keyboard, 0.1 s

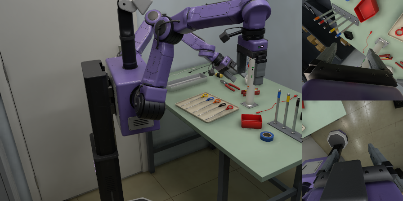R 291 405 956, 0 100 0, 26 0 -97, 94. L 404 644 1505, 75 63 -18, -28 56 78, 94. Base. Camera 882, -3 45 89, 100 6 0

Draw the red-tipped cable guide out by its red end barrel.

L> a1 r3 w12 i5
